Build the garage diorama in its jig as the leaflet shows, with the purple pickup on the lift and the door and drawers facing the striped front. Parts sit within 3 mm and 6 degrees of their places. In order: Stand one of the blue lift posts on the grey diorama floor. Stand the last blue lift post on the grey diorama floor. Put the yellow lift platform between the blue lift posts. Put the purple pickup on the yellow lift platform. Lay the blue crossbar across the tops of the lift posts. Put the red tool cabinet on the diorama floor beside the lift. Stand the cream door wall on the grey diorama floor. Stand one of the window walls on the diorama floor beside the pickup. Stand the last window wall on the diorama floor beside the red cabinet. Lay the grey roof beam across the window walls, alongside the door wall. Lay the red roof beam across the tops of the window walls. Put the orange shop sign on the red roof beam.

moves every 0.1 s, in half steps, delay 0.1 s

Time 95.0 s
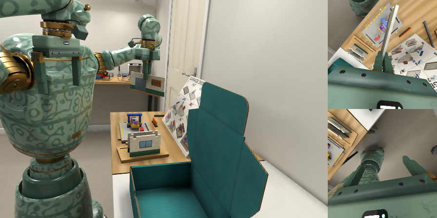C517 R430533385499600500471500404110e382500336 L482539479500600500569501572004e480506550

L508570525500538500500
L505582520500538500500
L505592515500538500500
L503596510500536500500
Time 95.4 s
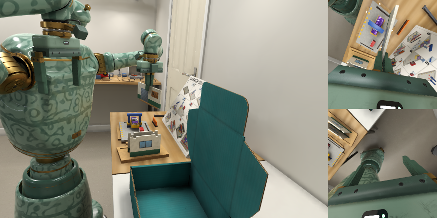C517 R430533385499600500471500404110e382500336 L484556485500600500587500549004e482523554

L501594506498534501500
L499582503498528501500
L498562501499520498500
L497540499499510498500
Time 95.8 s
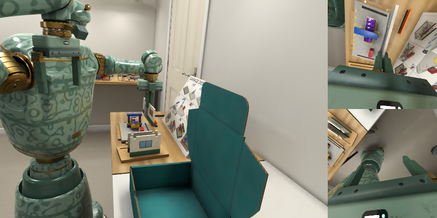C517 R430533385499600500471500404110e382500336 L484575486499600500596501528004e481538556

L497524499
L500514500
L500508500
hold
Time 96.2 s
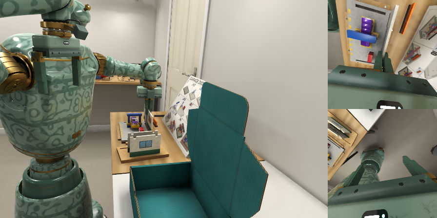C517 R430533385499600500471500404110e382500336 L484581486500600500597500525004e480542556

L498500501
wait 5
L500500500
L501502502502500499500
L502506504
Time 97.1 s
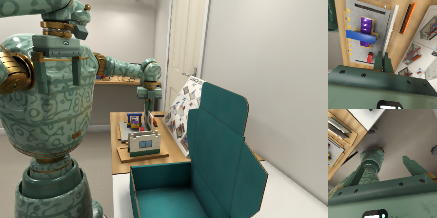C517 R430533385499600500471500404110e382500336 L484581486500600500597500525004e480542556

L501508502
L498510501
L498510501
L500508500
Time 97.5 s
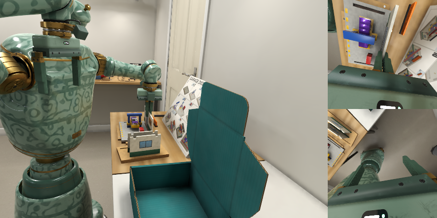C517 R430533385499600500471500404110e382500336 L485584486500600501597500525004e480544556

L500508500
L498508501
hold
hold
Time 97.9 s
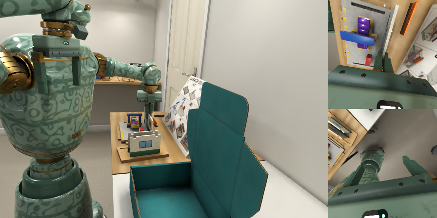C517 R430533385499600500471500404110e382500336 L485585486500600501597500525004e479545556

hold
L500500500500500500513
hold
hold
